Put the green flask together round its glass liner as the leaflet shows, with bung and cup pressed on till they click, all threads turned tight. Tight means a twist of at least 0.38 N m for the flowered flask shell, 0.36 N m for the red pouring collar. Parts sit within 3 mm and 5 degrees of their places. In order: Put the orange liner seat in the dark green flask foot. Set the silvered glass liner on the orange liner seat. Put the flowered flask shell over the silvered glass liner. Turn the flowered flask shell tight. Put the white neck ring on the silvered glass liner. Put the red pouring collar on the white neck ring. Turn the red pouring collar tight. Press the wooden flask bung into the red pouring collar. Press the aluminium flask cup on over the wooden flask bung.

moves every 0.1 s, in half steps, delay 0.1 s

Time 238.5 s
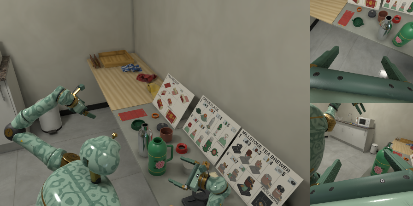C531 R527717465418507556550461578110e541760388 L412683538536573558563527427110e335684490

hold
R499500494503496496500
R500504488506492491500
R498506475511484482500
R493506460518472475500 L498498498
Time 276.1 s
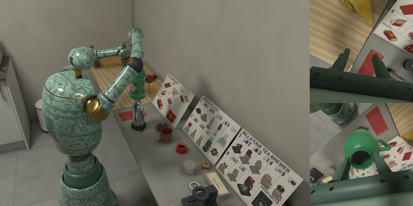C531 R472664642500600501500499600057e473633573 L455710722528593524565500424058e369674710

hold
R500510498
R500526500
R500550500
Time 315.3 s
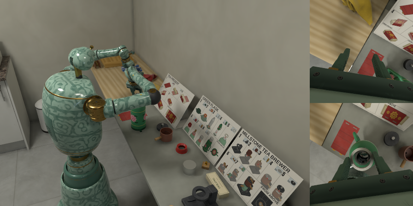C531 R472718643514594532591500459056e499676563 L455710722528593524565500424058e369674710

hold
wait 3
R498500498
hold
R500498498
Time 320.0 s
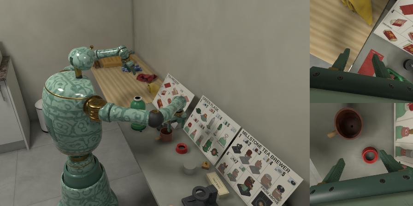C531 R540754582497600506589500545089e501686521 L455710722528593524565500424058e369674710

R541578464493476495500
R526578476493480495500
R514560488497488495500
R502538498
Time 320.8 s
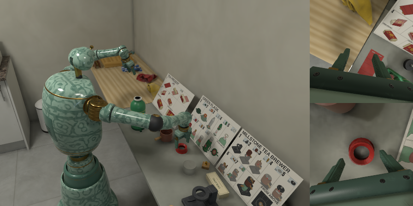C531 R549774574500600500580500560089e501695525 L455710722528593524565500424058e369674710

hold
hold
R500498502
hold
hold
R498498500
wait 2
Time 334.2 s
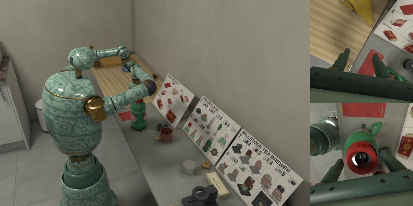C531 R472725642501600500566500575095e492665573 L455710722528593524565500424058e369674710

R498498500502394500500
R500500500500394500500
R500498498500392500500
R500498500500394500500
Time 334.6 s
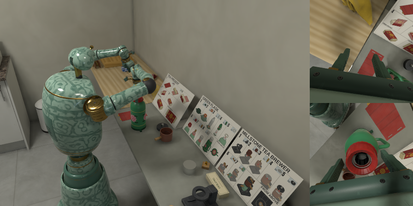C531 R472725642500600500489500599095e491662573 L455710722528593524565500424058e369674710

R498500498500394500500
R498500500500396500486
R500498498500408500500
R500498500500424500500
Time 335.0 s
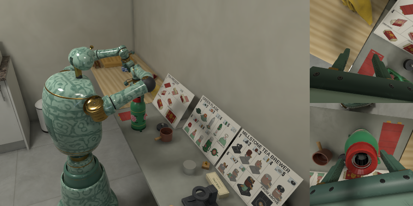C531 R472725642500600501427500568081e491660573 L455710722528593524565500424058e369674710

R500498500500456500500
hold
R498500498500498500500
R498500498500500500488
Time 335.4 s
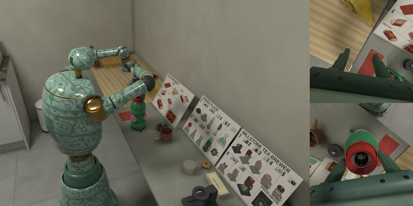C531 R472725642500600501407500538081e490659573 L455710722528593524565500424058e369674710

hold
hold
R500498500500500500497
R500498500500500500490
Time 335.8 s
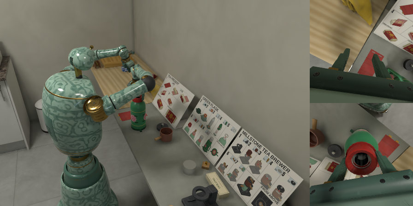C531 R472725642500600501407500537070e490659573 L455710722528593524565500424058e369674710

R498498500500500500490
R498498500500500500490
hold
hold
R500504500500516500500
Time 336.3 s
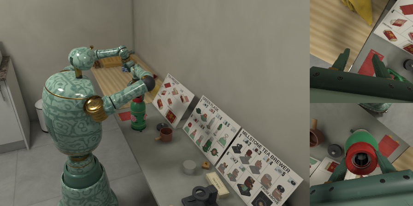C531 R472725642500600501407500537069e490659573 L455710722528593524565500424058e369674710

R500508500500538500500e504514501
R500510500500568500500e506520501
R500510500500594500500
R500510500500606500500
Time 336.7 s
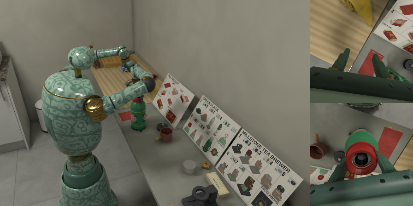C531 R472725642500600501428500569069e491661573 L455710722528593524565500424058e369674710

R500510500500608500500
R500510500500608500500
R500510500500610500500
R500510500500608500500
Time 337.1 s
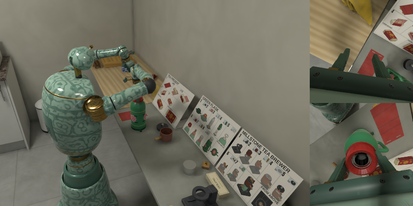C531 R472725642500600501502499600069e492663573 L455710722528593524565500424058e369674710

R502510500500608500500
R502510500500608500500
R502510500500608500500
R502510500500608500500e506528501
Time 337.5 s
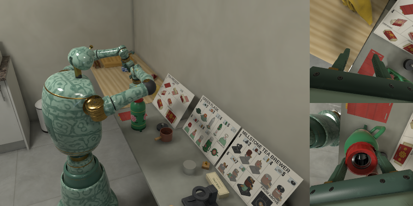C531 R472725643501600500574499567069e492666574 L455710722528593524565500424058e369674710

R502510500500610500500
R502510500500610500500
R502510498500608500500
R502510498500608500500
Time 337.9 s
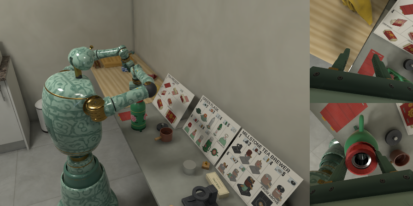C531 R472725643500600500600500491069e493670574 L455710722528593524565500424058e369674710

R502510498500610500500
R502510498500610500500
R500510498500608500500
R500510498500608500500e502534502
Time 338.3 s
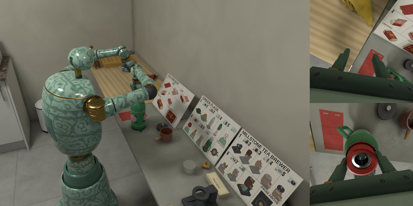C531 R472725642500600500561500420069e494674574 L455710722528593524565500424058e369674710

R500510498500608500500
R500510498500608500500
R500510498500610500500
R500510498500608500500
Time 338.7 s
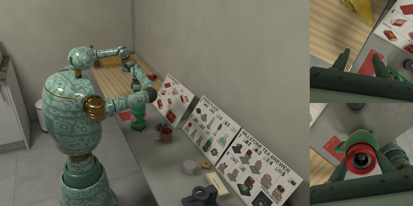C531 R472726642500600500483500401069e494679574 L455710722528593524565500424058e369674710

R500510498500608500500
R500510498500608500500
R500510498500608500500
R498510500500608500500e495540503
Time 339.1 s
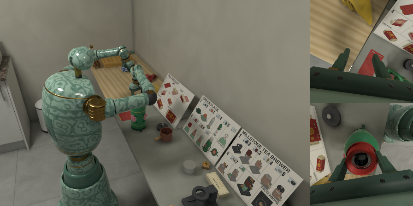C531 R472726642500600500411500454069e493685575 L455710722528593524565500424058e369674710

R498510500502604500500
R500506500502580500500
R500504500500550500500
R500502500500526500500
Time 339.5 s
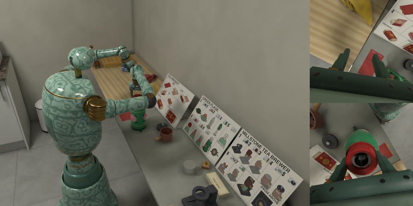C531 R472726642500600500401500512069e492690576 L455710722528593524565500424058e369674710

hold
hold
R500502500500500500526
hold
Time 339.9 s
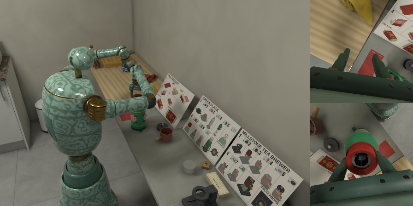C531 R472726642500600500401500516070e492691576 L455710722528593524565500424058e369674710

hold
R498500498
R498500498500494500500
R500498498500468500500
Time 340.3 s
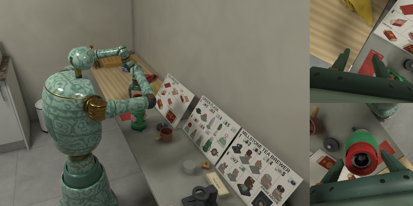C531 R472726642500600500401500515095e492691576 L455710722528593524565500424058e369674710

R500496500500438500500
R498496500500412500500
R498498500500398500500
R500498500500392500500
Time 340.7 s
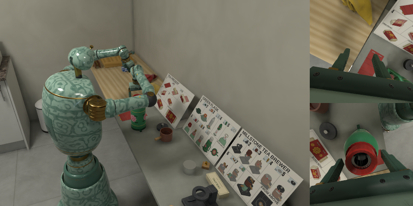C531 R472726642500600500407500463095e493687575 L455710722528593524565500424058e369674710

R500498498500392500500
R500498498500394500500
R500498500502392500500e503482496
R498498500502392500500
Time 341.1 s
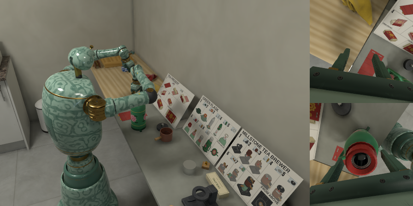C531 R472726642500600500465500406095e494681574 L455710722528593524565500424058e369674710

R498498500500394500500
R498498500500392500500
R498500498500392500500
R500500498500392500500
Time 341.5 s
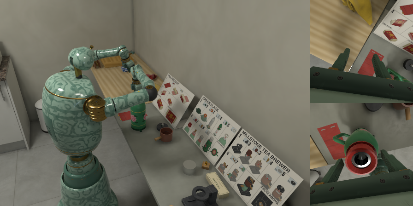C531 R472726642500600500545500411095e494676574 L455710722528593524565500424058e369674710

R500498500500392500500
R500498500500392500500
R498498500500392500500e498488498
R498498500502392500500
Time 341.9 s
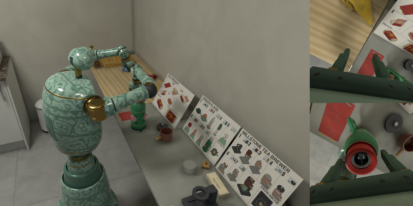C531 R472726642500600500599500483095e493670573 L455710722528593524565500424058e369674710

R498500498500392500500
R500500498500392500500
R500498500500394500486
R500498500500408500500
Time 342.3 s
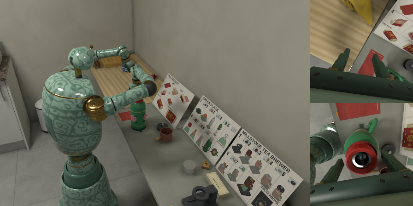C531 R472726642501600500585499553093e493668573 L455710722528593524565500424058e369674710

R498498500500424500500
R498500498500456502500
R500498498500486500500
R500498500500498500500
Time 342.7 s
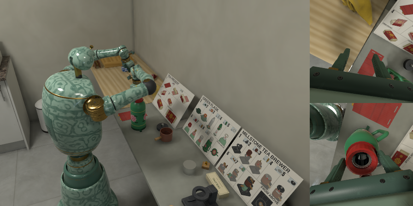C531 R472726642500600500552500586081e492665573 L455710722528593524565500424058e369674710

R498500500500500500488
hold
hold
R500498498500500500497
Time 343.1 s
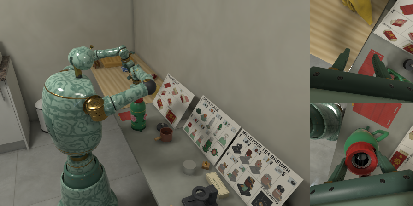C531 R472726642500600500551500586070e492665573 L455710722528593524565500424058e369674710

hold
hold
R500498498500502500490
R500498498500502500490
R498498498500500500490
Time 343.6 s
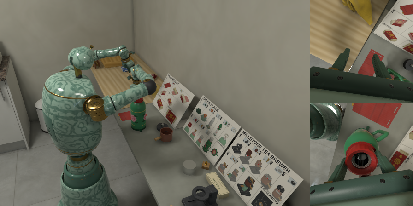C531 R472726642500600500552500585069e492665573 L455710722528593524565500424058e369674710

hold
hold
R498500498500544500500
R500500500500588500500
R500500500500602500500
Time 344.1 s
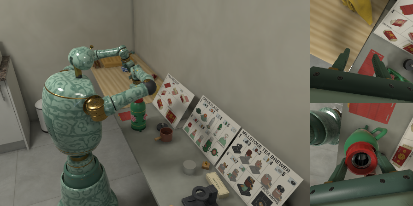C531 R472726642500600500570500571069e492666573 L455710722528593524565500424058e369674710

R500502500500604500500e504522503
R500502500500604500500
R500502500500604500500
R500504500500602500500
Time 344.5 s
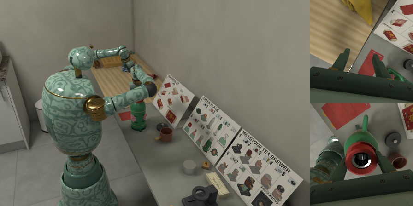C531 R472726642500600500600500500069e493669573 L455710722528593524565500424058e369674710

R500504500500602500500
R500504500500602500500
R500506500500602500500e504528501
R500506500500604500500
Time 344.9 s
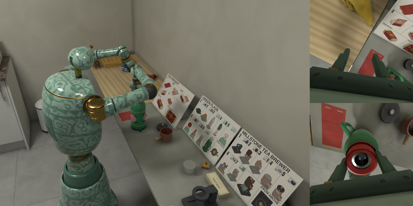C531 R472726642500600500563500423069e494674574 L455710722528593524565500424058e369674710

R500506500500604500500
R500508500500602500500
R500508500500604500500
R500508500500604500500
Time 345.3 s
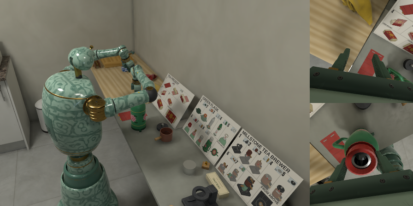C531 R472726642500600500488500401069e494679574 L455710722528593524565500424058e369674710

R500510500500598500500
R500514500500574500500e500532500
R500518500500550500500e500532498
R500522500500540500500
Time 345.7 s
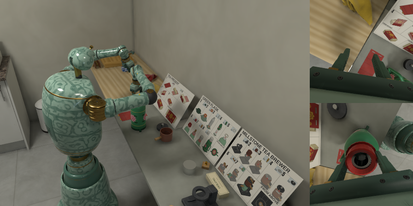C531 R472726642501600500439501421069e494682574 L455710722528593524565500424058e369674710

R500526500500538500500
R500526500500538500500
R500526498500538502500
R500526498500536502500
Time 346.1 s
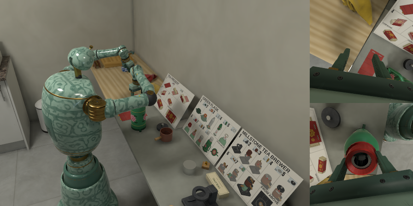C531 R472726642501600501416501446069e494686574 L455710722528593524565500424058e369674710

R500526498500536502500
R500526498498538500500
R500526498498536500500
R500526498498522502500
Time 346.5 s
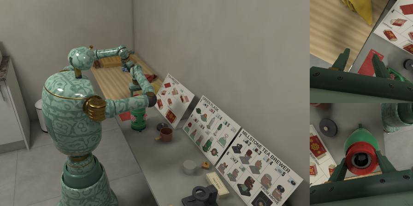C531 R472726642501600501405501469069e493687575 L455710722528593524565500424058e369674710

hold
hold
R500528498498510500500
R500528498498518502500
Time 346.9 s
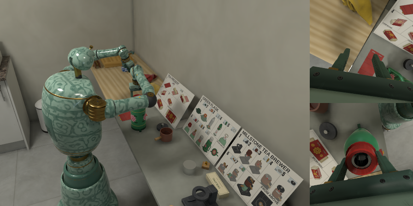C531 R472726642501600501403501475069e493688575 L455710722528593524565500424058e369674710

R500528498498516502500
hold
hold
R500518498
R498510498500502500500
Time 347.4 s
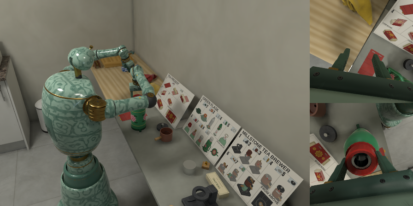C531 R472727642500600501402501482069e493689575 L455710722528593524565500424058e369674710

R498506498
R498500498500500500513
hold
hold
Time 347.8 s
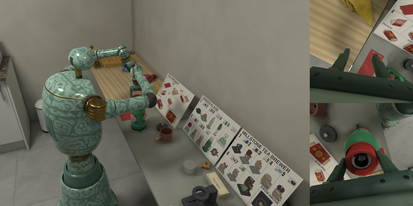C531 R472727642500600501402500482082e493689574 L455710722528593524565500424058e369674710

hold
R500484500
R500466498500498500500
R503446494498492500500
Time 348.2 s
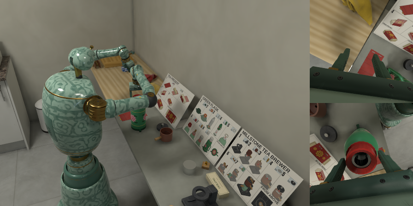C531 R472724642500600501402500482082e493688575 L455710722528593524565500424058e369674710

R511434484496482499500
R534454457494468497500
R556484430492454497500
R567510418490450496500
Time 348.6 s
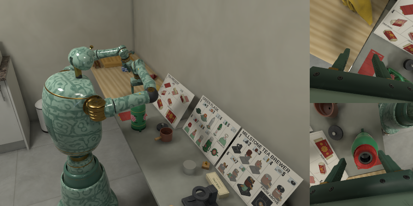C531 R479714633502600498409501459082e497676567 L455710722528593524565500424058e369674710

R569524418489450494500
R568534420491448494500
R566538420491448492500
R566542422491450490500
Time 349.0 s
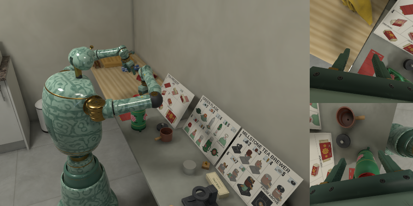C531 R492720617507600494428501430082e501675553 L455710722528593524565500424058e369674710

R566544424493450491500
R565546426493448491500
R563546428493448491500
R563548428495450491500
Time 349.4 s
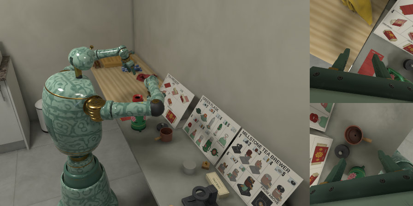C531 R507730601517598493461501408082e503677535 L455710722528593524565500424058e369674710

R563548429498450489500
R565550430498450488500
R562550431500450490500
R560548435502452490500
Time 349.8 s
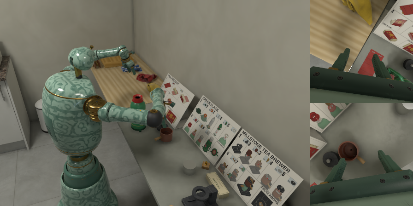C531 R523742583527596501504500400082e499682511 L455710722528593524565500424058e369674710

R553544440502456490500
R538534456501466492500
R525520474501480494500
R512508488501490496500
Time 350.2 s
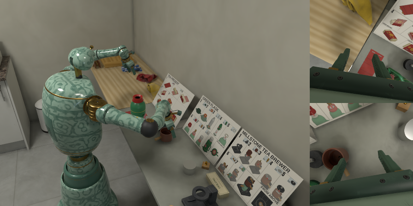C531 R532750573531595509528500404082e494685501 L455710722528593524565500424058e369674710

R503502496
hold
hold
B500500499
B500500490
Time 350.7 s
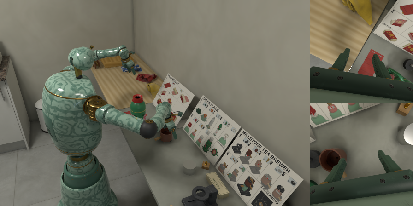C531 R533750572531594510531500405082e493686499 L455710722528593524565500424058e369674710

B500499473
B501498456
B501497445
B500497443
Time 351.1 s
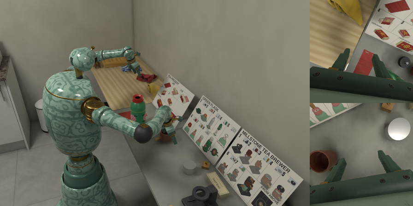C531 R532750556532594507521500402082e488686490 L470710713530593521557500418058e380674709

B500498447
B500498458
B500499474
hold
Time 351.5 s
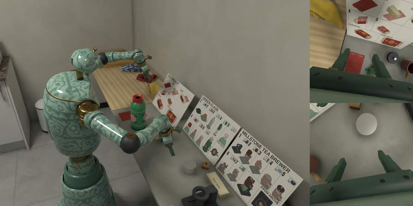C531 R528750533533594502507500400082e474686472 L489710697533593517545500411058e402674706

hold
hold
hold
hold
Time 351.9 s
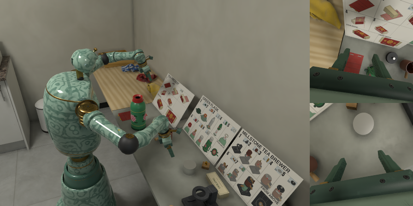C531 R528750532533594502506500400082e472686471 L490710696533593516545500410058e404674705

hold
hold
R499486496500502500500
R502472486500506500496
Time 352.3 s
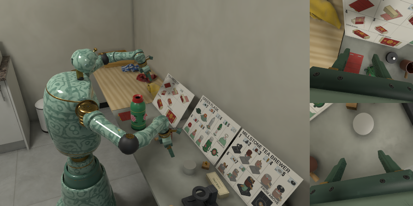C531 R528749531533594502506500400082e472685471 L490710696533593516545500410058e404674705

R507460461500510498500
R509456435500514498497
R511464413500518498500
R515476399499518496496
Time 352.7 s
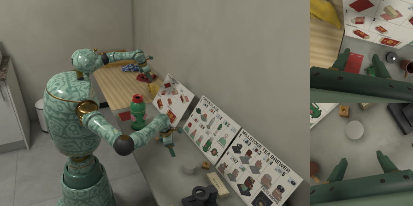C531 R530741518534594499495500400075e465683464 L490710696533593516545500410058e404674705

R515488397499518496500
R515496397500518498497
R516502395498518498500
R516504393498520498497
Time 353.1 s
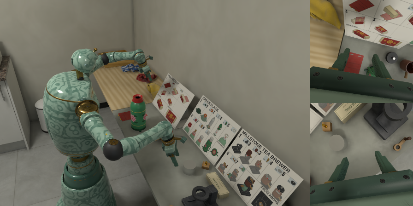C531 R533740498535593495484500401068e457683458 L490710696533593516545500410058e404674705

R515508397499518496500
R513514397499518496496
R514516395498520498500
R513520397498518498500
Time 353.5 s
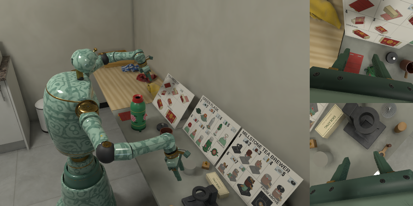C531 R537743472536593488468500405061e450683454 L490710696533593516545500410058e404674705

R515524399499518496500
R515528399499518496500
R513532401496518497500
R512538403496520497500
